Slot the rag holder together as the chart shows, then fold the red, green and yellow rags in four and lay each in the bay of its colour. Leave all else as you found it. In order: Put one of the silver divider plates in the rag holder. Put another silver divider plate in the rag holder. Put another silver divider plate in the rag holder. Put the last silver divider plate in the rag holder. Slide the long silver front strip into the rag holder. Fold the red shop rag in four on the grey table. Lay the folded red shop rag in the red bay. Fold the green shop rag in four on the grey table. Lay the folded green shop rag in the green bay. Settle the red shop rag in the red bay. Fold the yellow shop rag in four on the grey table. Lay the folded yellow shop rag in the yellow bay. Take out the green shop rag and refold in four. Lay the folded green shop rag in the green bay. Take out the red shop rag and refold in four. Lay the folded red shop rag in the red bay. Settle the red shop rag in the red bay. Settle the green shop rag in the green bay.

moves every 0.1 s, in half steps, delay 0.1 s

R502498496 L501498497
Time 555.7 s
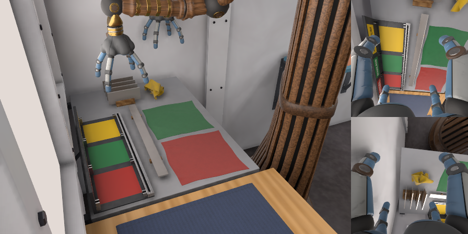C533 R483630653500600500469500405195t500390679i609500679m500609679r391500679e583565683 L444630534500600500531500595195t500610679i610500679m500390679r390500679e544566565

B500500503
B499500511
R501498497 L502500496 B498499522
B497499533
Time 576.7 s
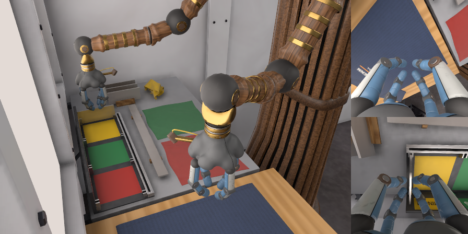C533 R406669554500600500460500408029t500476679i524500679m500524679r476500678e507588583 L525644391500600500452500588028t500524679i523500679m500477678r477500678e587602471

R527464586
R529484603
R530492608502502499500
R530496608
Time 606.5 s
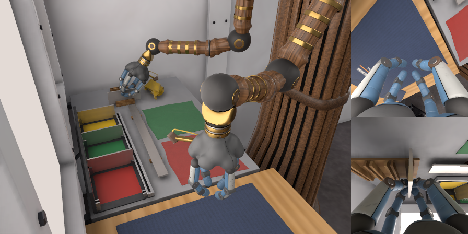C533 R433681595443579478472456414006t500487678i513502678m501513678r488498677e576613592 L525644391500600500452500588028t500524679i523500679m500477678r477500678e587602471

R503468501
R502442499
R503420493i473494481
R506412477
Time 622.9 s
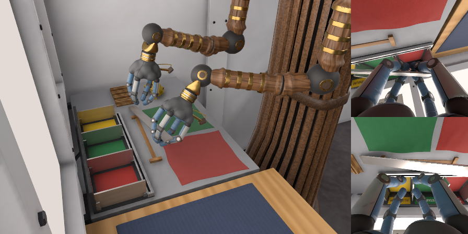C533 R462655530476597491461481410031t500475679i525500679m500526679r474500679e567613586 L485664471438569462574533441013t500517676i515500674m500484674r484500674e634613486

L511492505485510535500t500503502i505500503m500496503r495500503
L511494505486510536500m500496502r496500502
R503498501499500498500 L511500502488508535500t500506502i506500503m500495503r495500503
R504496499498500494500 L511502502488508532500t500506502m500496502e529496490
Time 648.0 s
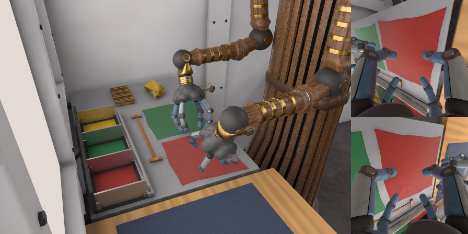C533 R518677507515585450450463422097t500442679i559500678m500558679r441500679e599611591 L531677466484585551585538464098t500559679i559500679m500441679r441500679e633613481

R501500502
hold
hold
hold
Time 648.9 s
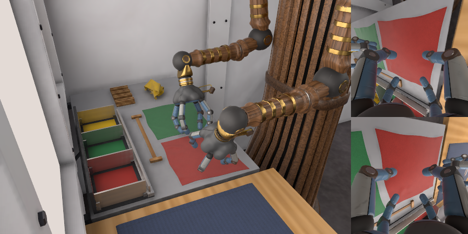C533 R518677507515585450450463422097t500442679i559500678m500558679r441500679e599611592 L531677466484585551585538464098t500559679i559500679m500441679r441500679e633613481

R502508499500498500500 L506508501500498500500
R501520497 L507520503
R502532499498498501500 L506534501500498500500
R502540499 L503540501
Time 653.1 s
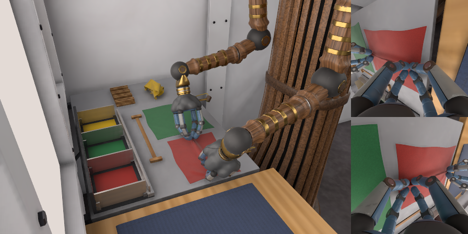C533 R516691513516585450451462421010t500488679i518500679m500517679r484503679e597611592 L534691460483585551586538465009t500511679i512499679m500483679r485496679e631613481

Rt500505500i494500500m500494500 Lt500496500i494501499m500505500r506504499
Rt500505500i495500500m500495500r506497500 Lt500494500i491501501m500505500r507504499
Rt500506500i495500500m500494500r501496499 Lt500493500i491501500m500506500r503505499
Rt500507500i493500499m500493499 Lt500498499i490501498m500507499r503505498
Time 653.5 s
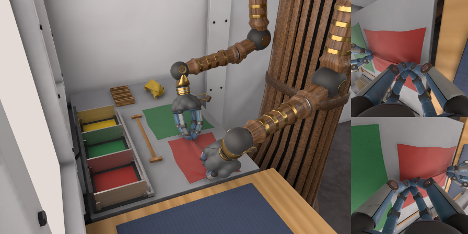C533 R516691513516585450451462421002t500491680i514501680m500513680r485504681e597611592 L534691459483585551586538465004t500509681i511498684m500485681r486495681e631613481

Rt500505500i493499499m500492500r501496498 Lm500509498
Rt500501498i491499500m500491500 Li491502496m500511499
Ri489499499m500490498 Lm500511499
Rt500502497i488499497r504496498 Lt500496498r505504498
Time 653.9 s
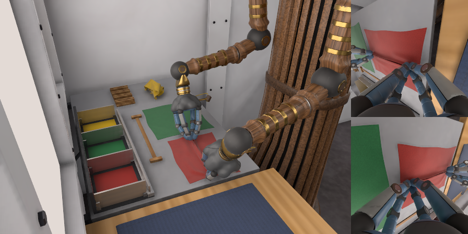C533 R516691513516585450451462421000t500492681i513501684m499509683r484504680e597611592 L534691459483585551586538465002t500510681i510499684m499489684r485496681e631613481

Rt500509497i488499492m501489494r508496496 Lt500491496i485501493m501512491r511504495
R501500502t500514495i482500487m501484490r514496493 L503502501t500487493i477500489m501519486r517504491
R503492501t500518492i476499483m501477486r520496489 L501494502t500483490i472500484m501524482r522504487
R503482498t500518490i475499483m501478485r521496488 L501482504m502523484
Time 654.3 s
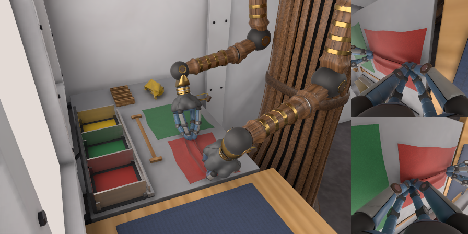C533 R516691513516585450451462421000t500494682i512502682m498507682r485504680e598612592 L534691459484585551586538465000t500510680i509499683m498491681r486496680e631613481

R503464498t500513493i480498488m502483490r515496492 L500462507t500486492i476501488m502520488r519504489
R505448497t500510495i485498492m501488494r511496495 L500446507t500490494i483501491m502514491r514503492
R505450497t500511495i484498491m501486493r512495494 L501450504t500490495i484501492m502513492r513503493
R503464498t500512494i482498490m501484492r514495493 L502464503t500489494i481501491m502515491r515503492
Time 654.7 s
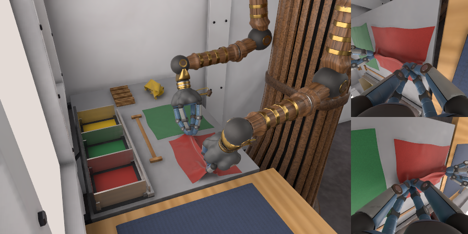C533 R517681512516585450451462421000t500493682i513502682m499508682r484504680e599611592 L533681460483585550586537465000t500510681i509499683m498490681r485497680e633613481

R500482500t500514493i479498488m501482490r516496491 L501482502t500490494i483501492m502514492r513503493
Rt500511494i484498491m501486493r512496494 L500494500t500490495i484501493m502513493
R501500502 Lr512503494
hold
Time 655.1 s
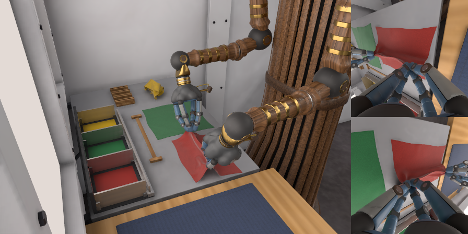C533 R516679512516585450451463421000t500493682i513502682m499508682r484504680e599611592 L533679460484585550586537465000t500510681i510499684m499490681r486497680e633613481

Rt500511495
hold
R501494502 L502494503
R499482503503500501500 L499482506497500499500
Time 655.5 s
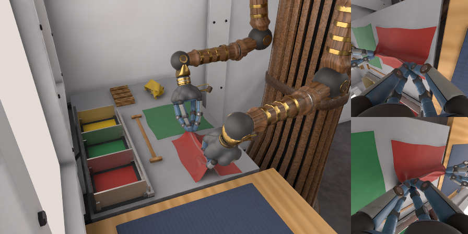C533 R517679512516585450451463421000t500493682i513502682m499508682r484504680e599611592 L534678460484585551586538465000t500510681i510499684m499490681r486497681e633613481

R499462506506500501500i483498492 L496462512493500497500
R497438509509498503500m501486493 L495438518491500497500
R492426510513494505500t500512494i482498491m501485493r513496493 L498426528488494496500t500490494i482501491m501514492r513503493
R483432507514484510500t500514493i480498489m501483491r515496492 L503432539488484496500t500488494i480501490m501516491r515503492
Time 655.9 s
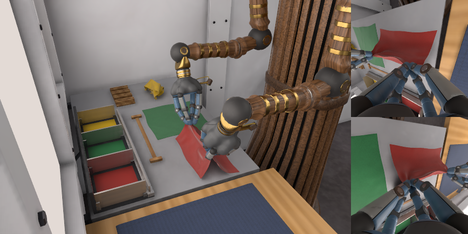C533 R515667514514589456454467418000t500493682i513501683m499508683r484504680e598611592 L533667464484588544587533464000t500510681i510499684m499490681r486497680e635613482

R473450504512474511500t500515492i479499488m501481490r516496491 L509450545492474496500t500487493i478501489m501517490r517503491
R470470501511468512500t500516492i477499487m501479489r518496490 L515472543495468496500t500486492i476501487m501519488r519503489e555496499
R468484500510466510500t500515492i479499488m501481490r516496491 L517486542499466498500t500485491i474501486m501521487r521503488
R470488499510464510500t500514493i481498489m501483491r514496492 L520490540499466498500t500483490i472501485m501523486r522503487
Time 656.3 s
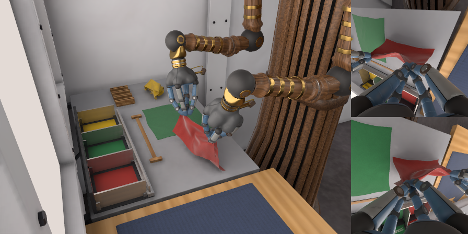C533 R509660514515593467476471408000t500493682i512501683m499508683r485503680e586613591 L535659473478591535594529483000t500510681i509499683m498491681r486497680e647612482

R470488499508464512500t500515492i479499489m501481490r516497491 L520490540499466498500
R470488499508466512500t500517491i477499487m501479488r518497490 L519488542500466500500
R470490499508466512500t500518491i475499486m501477487r520497489 L519488542498466501500
R470488499508466512500t500519490i473499484m501475486r522497487 L519490542497466499500
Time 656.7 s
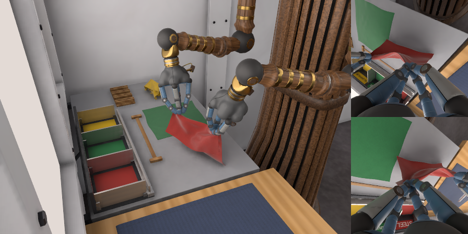C533 R502658514514596476504475403000t500493682i512501683m498507683r485503680e576613588 L538657481471592527596528508000t500510681i509499683m498491681r486497680e659610484

R473490496509468513500 L517490542499466498500
R478494493507468514500 L511492541503466498500
R483496490507466514500 L509498542505466497500
R489500488506466515500 L504500541505468494500
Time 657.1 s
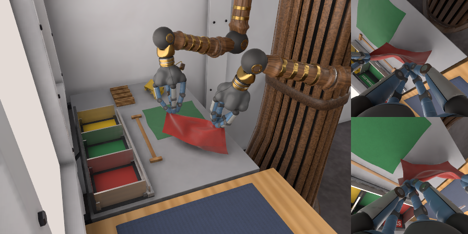C533 R497656513509598485531483406000t500493682i512501683m499507683r485503680e569613585 L540656490467592519591526534000t500510681i509499683m498491681r486497680e666609485

R494502485504468517500 L502502542507468493500
R496504483505468518500 L499504542509468492500
R496504483505468518500 L501506540509470492500
R498506482504468517500 L499504542509470492500
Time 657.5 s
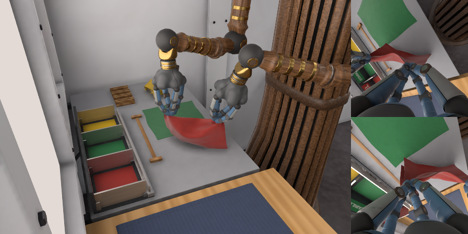C533 R495657509500600490555492417000t500493682i512501683m499507683r485503680e569613584 L540657498468593517581517556000t500510681i509499683m498491681r486497680e665609488

R496506481504468517500 L499504542510468493500
R498504482505468518500 L499504542510468493500
R498504482505468518500 L499504542509468492500
R498506482504468517500 L499504542509468492500
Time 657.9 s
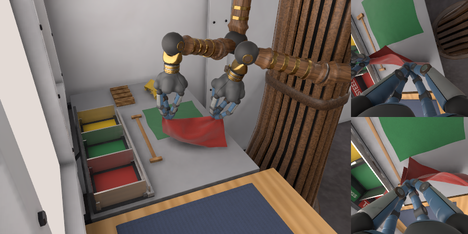C533 R493659505490599493574503433000t500493682i512501683m499507683r485503680e570613584 L540658507470594516565508575000t500510681i509499683m498491681r486497680e663609490

R498506482504468517500 L498504540509470492500
R498504482505468518500 L499504542510470493500
R502514474504470517500 L505512525510472493500
R511534456502478511500 L514532493509480496500
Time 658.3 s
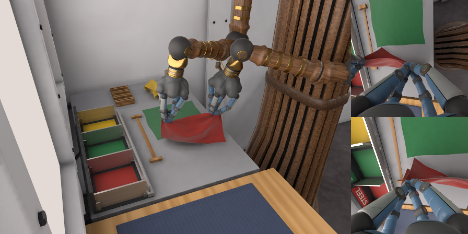C533 R492661500480598492587514453000t500493682i512501683m499507683r485503680e572613584 L539660515472595516547499588000t500510681i509499683m498491681r486497680e661610492

R519550439502488506500 L521552459512490499500e534490501
R527560426502496503500 L528564435512496504500e543488500
R530564419506500501500 L531566421512500504500
R530562416512502497500 L533564414512502504500
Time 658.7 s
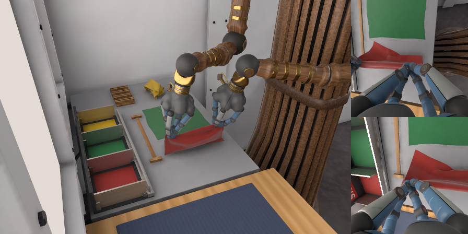C533 R497674485478597495589518458000t500493682i512501683m499507683r485503680e565612578 L545673503471593523542491590000t500510681i509499683m498491681r486497680e669608492

R528558418517502496500 L535560416513502501500
R528552420518502495500e416466417 L532556423513502501500t500487493i479501489m502517490r517503491
R525544427518502498500 L528548430512502499500t500486492i477501488m502519489r519503490
R520534438517502500500 L525540441509502499500t500490495i483501492m502513493r513503493
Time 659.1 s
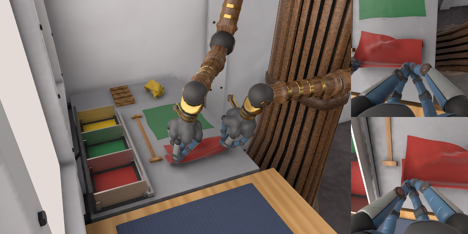C533 R503686468480597510589523460000t500493682i512501683m499507683r485503680e548605560 L551685486470590532544483588000t500510681i509499683m499491681r486498680e671607492

R519526450513502501500 L522528454506502498500r512502494
R513514467508502502500 L516518467503502498500
R509506482 L508510483503500498500
R503502493500500500500 L504504495m502513494
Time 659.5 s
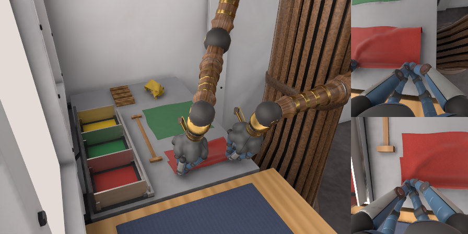C533 R506690460478596518588527461000t500493682i512501683m499507683r485503680e544598546 L555690478472589537545478587000t500510681i509499683m499491681r486498681e669608492

Rt500516492i479499488m501481490r516497491
Rt500517491i477499487m501479488r517497490 L502498503497500499500
Rt500518490i475499486m501478487r519497489 Lr513502493
Rt500520490i473499485m501476486r521497488 L501500502
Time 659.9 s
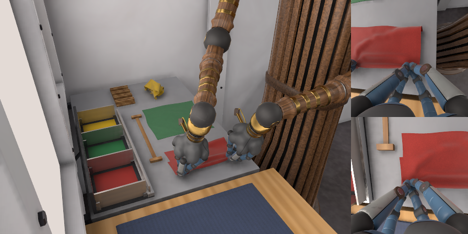C533 R506691460478596518588527461000t500493682i512501683m499507683r485503680e543598546 L555690478472589536544479587000t500510681i510500683m498491681r486498681e669608492

Rt500519490i474499485m501477487r520497488 Lt500490494i484500492r512502493
Rt500509495i485499490m501488492r512497492 Lt500497496i492500496m502504496r506502495
Rt500495497i501499494m501507498r499496497 Lt500507497i506500498m502490499r497502497
Rt500485497i510499496m501515497r492496499 Lt500512498i514500498m502483500r492502498
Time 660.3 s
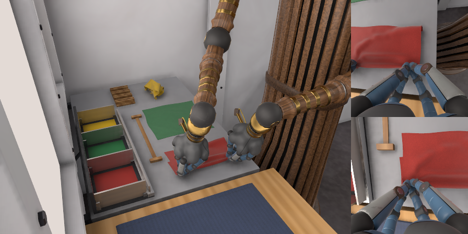C533 R506691460479596518588527461000t500492682i513501682m499507682r485503679e543598546 L555690478472589536544479587003t500512680i510500684m499490680r485499679e669608492

Rt500483498i510499497m501516497r491496500 Lt500513500i510500494m501486500r492501499
Rt500485499m501514498 Lt500508501i514500498m500493499
Rt500495499m500507500r497500501 Lt500502500i507500499
Rt500500499 Lm500500499
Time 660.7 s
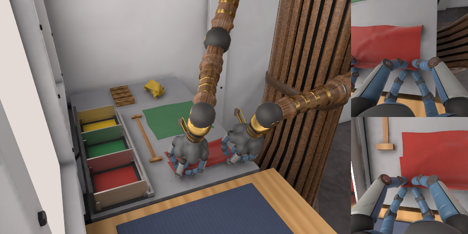C533 R506691460478596518588527461028t500475679i522500679m500523678r477500679e543598546 L555690478472589536544479587027t500524679i523500679m500478679r477500678e669608492

R501496502t500498500i504500500m500504501r496500500 L501496502t500502500i503500500m500496500r497500501
R500488500498502501500t500492500i510500500m500509500r491500500 L505488494498502501500t500508500i508500500m500491500r491500501
R498474497497508502500t500486500i515500500m500514500r486500500 L511476485497506502500t500514500i514500500m500486500r486500500
R497458495496514501500t500483500i518500500m500517500r482500500 L517460472496514505500t500517500i517500500m500483500r483500500
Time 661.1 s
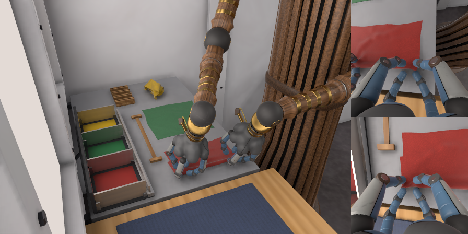C533 R506688459478596518587527459042t500469679i531500679m500531678r470500679e543598546 L556688476472589536546480586041t500531679i530500679m500470679r470500679e670607492

R499450498493520497500t500482500i519500500m500518500r481500500 L518454466491520508500t500518500i519500500m500481500r482500500
R497460514490526490500m500514500r486500500 L508462473485522510500t500513500i515500500m500485500r485500500
R499474530489528483500t500493500 L499474484483524511500
R501484540488528479500 L490484492482524512500
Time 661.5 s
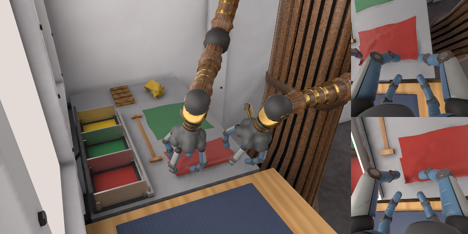C533 R506680461488598514579518442078t500451679i548500679m500548679r452500679e544600551 L558680469471590532561492579077t500549679i548500679m500452679r452500679e673607490

R499488544488528479500 L488490496479522512500
R499490544488528479500 L488490496479522512500
R499490542486528480500 L488488496481522511500
R499490542486528480500 L488490496482522512500e509496482
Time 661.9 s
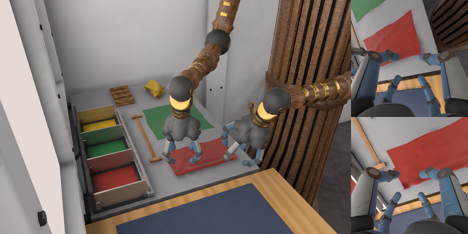C533 R506678470505600505566500425080t500450679i549500679m500550679r451500679e547605561 L555677468468592524574509567079t500549679i550500679m500450679r450500679e675606488

R500490543487528477500 L487490495480522514500
R500490543487528477500 L489490495479522512500
R502492542488528479500 L489490495482522512500
R505492540486528480500 L483492497485524513500
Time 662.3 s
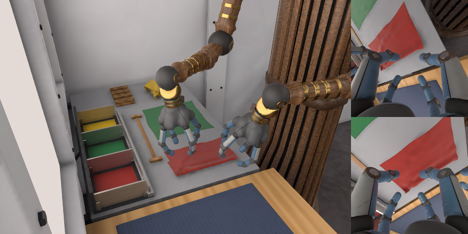C533 R506676478521597492547483414080t500450679i549500679m500550679r451500679e551608569 L552676466463591517583524551079t500549679i550500679m500450679r450500679e678605485

R510494536486528480500 L479494497489526512500
R515496533488528479500 L474494501496526512500
R521498527488528479500 L470496501502526513500
R527500522488528482500 L465500502506528513500
